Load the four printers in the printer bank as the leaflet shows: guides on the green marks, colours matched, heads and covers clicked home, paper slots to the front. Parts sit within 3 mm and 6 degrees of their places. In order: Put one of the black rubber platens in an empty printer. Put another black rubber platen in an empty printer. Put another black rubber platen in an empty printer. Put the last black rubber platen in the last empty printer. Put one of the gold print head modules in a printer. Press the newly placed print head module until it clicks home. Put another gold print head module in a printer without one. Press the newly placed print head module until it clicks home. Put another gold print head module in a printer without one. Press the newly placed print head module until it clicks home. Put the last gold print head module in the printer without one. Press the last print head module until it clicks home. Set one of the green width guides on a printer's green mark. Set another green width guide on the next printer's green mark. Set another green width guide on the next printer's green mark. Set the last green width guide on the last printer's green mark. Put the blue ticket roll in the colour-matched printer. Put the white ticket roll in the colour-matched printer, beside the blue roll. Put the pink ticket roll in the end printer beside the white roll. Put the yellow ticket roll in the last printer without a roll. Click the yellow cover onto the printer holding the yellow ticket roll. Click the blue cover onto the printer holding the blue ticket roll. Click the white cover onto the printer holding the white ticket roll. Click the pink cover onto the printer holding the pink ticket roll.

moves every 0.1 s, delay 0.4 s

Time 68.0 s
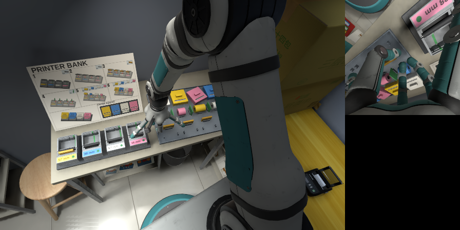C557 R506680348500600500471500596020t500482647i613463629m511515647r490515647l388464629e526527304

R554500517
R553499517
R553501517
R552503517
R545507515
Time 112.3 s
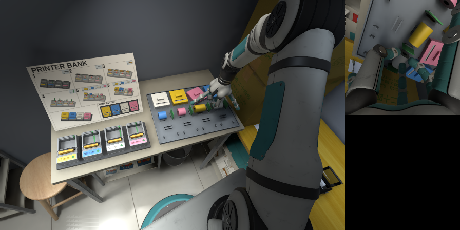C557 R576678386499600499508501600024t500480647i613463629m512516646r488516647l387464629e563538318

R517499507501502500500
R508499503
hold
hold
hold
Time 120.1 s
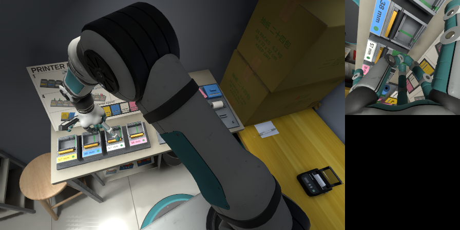C557 R440676338501600500515499599003t500496647i602467638m506507648r491512647l398467638e493541292

R484508493
R494506497
R499502499
hold
hold
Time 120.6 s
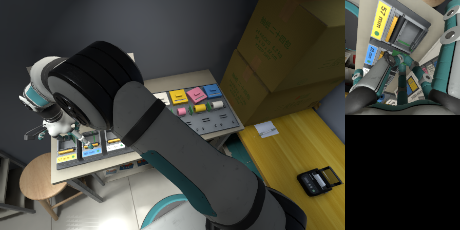C557 R414679328501600500515499599003t500496647i602467638m506507648r491512647l398467638e483552287

hold
hold
R502498500
R503498501
hold
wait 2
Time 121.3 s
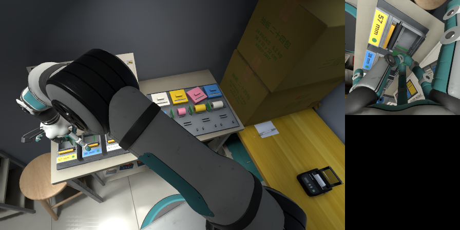C557 R412681328501600500515500599003t500496647i602467638m506507648r491512647l398467638e481554287

R501501499501503499500
R501503499502506499500
R501505499501505499500
R502505499
R502505500
R501504500
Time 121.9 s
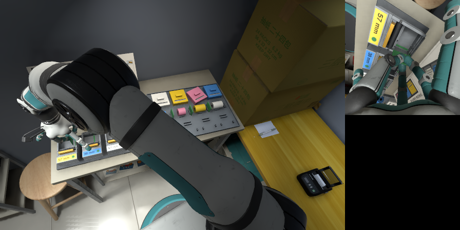C557 R413681328501600501517499599003t500496647i602467638m506507648r491512647l398467638e481554287

R501502500
R501501500
R501500501
hold
R501500501
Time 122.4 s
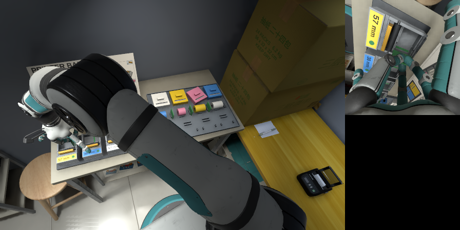C557 R413684328502600502521498598003t500496647i602467638m506507648r491512647l398467638e480557287

R501501500
R501501500
R501501499
R502503499
R502504499
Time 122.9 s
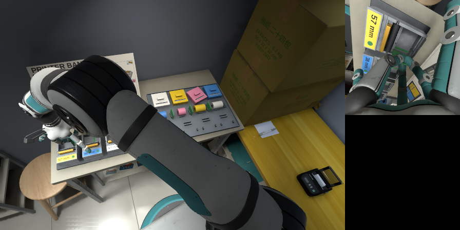C557 R412685329502600502521498598003t500496647i602467638m506507648r491512647l398467638e480558288

R502504499
R501504498
hold
hold
hold
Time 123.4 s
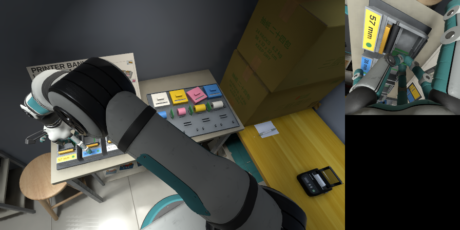C557 R413687328502600502521498598003t500496647i602467638m506507648r491512647l398467638e480559288

Rt500502499i501500499m497498498r503497498l499500499
Rt500495500i505498496m501502499r501500499l495499496
Rt500487501i509497493m504507499r499503499l490497492
Rt500485500i510497492m505508499r498504499l490497492
Rm505509500
hold
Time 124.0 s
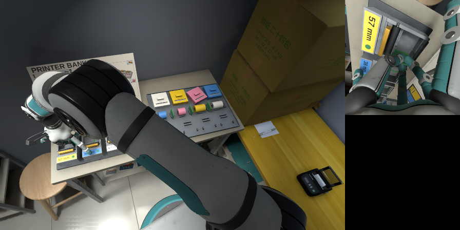C557 R412688328502600502521498598003t500496647i602467638m506507648r491512647l398467638e479560288

Rm501502500
hold
R502495500m499499500
R502488500
R507482502500499500500t500499500m500500501r499501500
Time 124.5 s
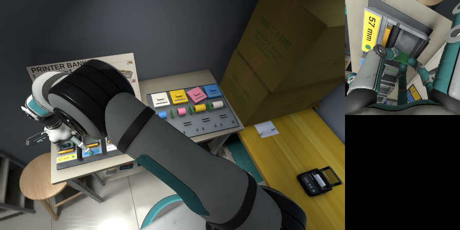C557 R413688328502600502521498598023t500481647i612464630m512516646r489516646l388464630e479560288

R518478505500497500500
R531480510500496500500
R543485514500494500500
R551492516500493500500
R553496517500492500500
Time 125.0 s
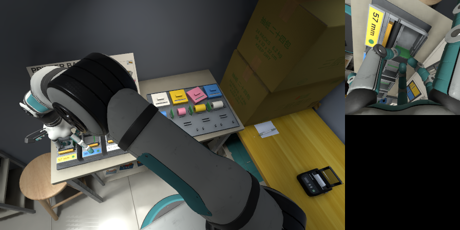C557 R414683329502600502520498598024t500480647i613464629m512516647r488516646l387464629e481556288

R553498517500492500500
R553499517500492500500
R554499518499492499500
R554499518499491499500
R553499518500491500500
